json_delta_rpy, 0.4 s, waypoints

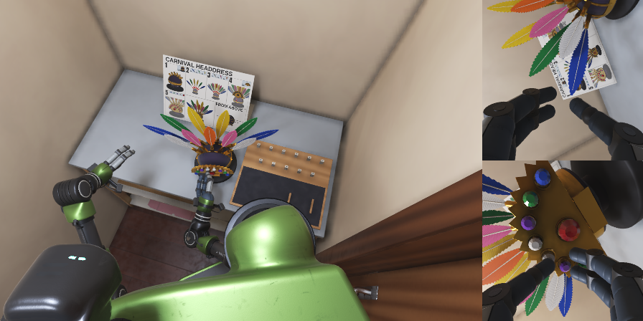R 477 -188 950, 93 -34 -15, 5 53 -85, 16, tips 0 -17 146, 12 16 147, -12 16 146. L 595 37 1124, 56 -78 -28, 18 44 -88, 15, tips 0 17 146, 12 -15 147, -12 -15 147. Base. Camera 33 -152 2022, 39 -17 -91, -39 -92 0

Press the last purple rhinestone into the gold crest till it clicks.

{"right": {"position": {"x": 12.9, "y": -5.5, "z": 0.0}, "rotation": {"roll": -0.1, "pitch": 0.0, "yaw": 0.0}, "thumb": {"thumb_x": 0.0, "thumb_y": 0.1, "thumb_z": 0.0}, "index": {"index_x": 0.0, "index_y": 0.4, "index_z": -0.6}, "middle": {"middle_x": 0.0, "middle_y": 0.4, "middle_z": 0.1}}, "left": {"position": {"x": -10.0, "y": 89.0, "z": 68.0}, "rotation": {"roll": -15.0, "pitch": -10.7, "yaw": 20.6}, "thumb": {"thumb_x": 0.0, "thumb_y": 0.6, "thumb_z": -0.9}, "index": {"index_x": 0.0, "index_y": 0.1, "index_z": 0.0}, "middle": {"middle_x": 0.0, "middle_y": 0.2, "middle_z": 0.0}}, "base": {"forward": 0.0, "left": -0.2, "turn_left": 0.0}}
